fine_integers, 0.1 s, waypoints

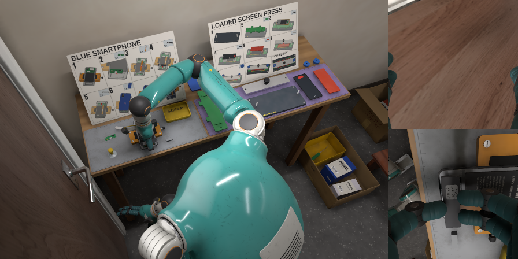R 416 -33 835, 0 0 -100, 86 -51 0, 10, tips 0 -15 130, 12 12 131, -12 12 131. L 313 204 593, 47 53 -71, -80 -8 -59, 126, tips 0 75 145, 12 -74 147, -12 -74 147. Base. Camera -115 340 1903, 34 -42 -84, -77 -63 1
41623,-3341,83469,-27284,-15563,26,1017,0,-1520,12965,1151,1205,13078,-1152,1207,13059,31346,20434,59335,-18714,14370,-745,12610,0,7511,14546,1152,-7405,14655,-1151,-7405,14655,0,0,0

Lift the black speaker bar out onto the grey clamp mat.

41713,-3300,83580,-27374,-15404,14,0,0,-1306,12758,1151,955,12901,-1151,1013,12890,31345,20435,59334,-18646,14373,-722,12610,0,7511,14546,1151,-7408,14653,-1152,-7408,14653,-7,12,0
